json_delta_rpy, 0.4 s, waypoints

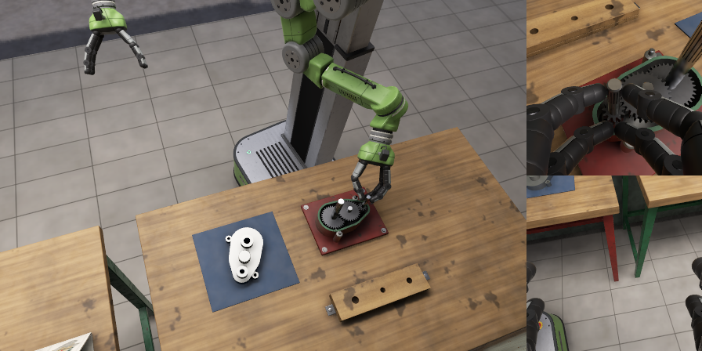R 608 -66 234, 21 71 -67, 95 -32 -4, 126, tips 18 -74 147, 18 74 147, -18 74 147, -18 -74 147. L 150 554 99, 51 57 -64, 76 -65 1, 12, tips 19 13 146, 18 -14 146, -18 -7 146, -18 8 145. Base. Camera 672 824 1019, -28 -43 -86, -87 48 5

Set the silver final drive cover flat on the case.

{"left": {"position": {"x": 0.3, "y": 0.1, "z": 0.3}, "grip": 0.19, "thumb": {"thumb_x": 0.0, "thumb_y": 6.5, "thumb_z": -0.2}, "index": {"index_x": 0.0, "index_y": -5.8, "index_z": -0.2}, "middle": {"middle_x": 0.0, "middle_y": -12.4, "middle_z": 0.9}, "ring": {"ring_x": 0.0, "ring_y": 10.5, "ring_z": 0.5}}, "base": {"forward": 0.0, "left": 0.1, "turn_left": 0.0}}
